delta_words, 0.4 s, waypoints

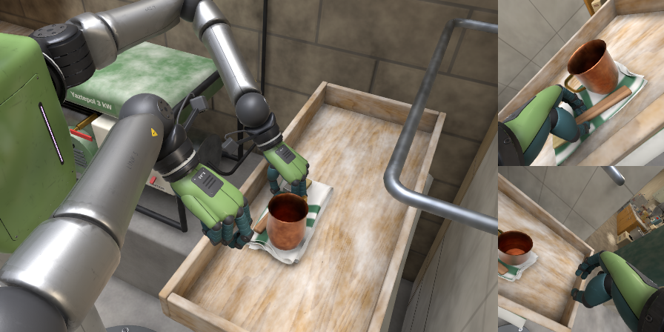R -37 529 428, 0 100 0, 89 0 -46, 26, tips 15 26 124, 23 67 126, 7 68 125, -10 40 66, -21 39 59. L 89 698 663, 2 100 -2, -79 3 61, 20, tips 15 -28 123, 22 -67 128, 8 -60 126, -10 -42 56, -22 -42 51. Camera 1627, 1 67 74, 100 -1 0

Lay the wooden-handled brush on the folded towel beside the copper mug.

R right 0t500500500i500500500m500500500r500500499l501500500 L down 3 near 1 tipaway 0 close 15t499495498i501499498m499502496r500501505l501501504
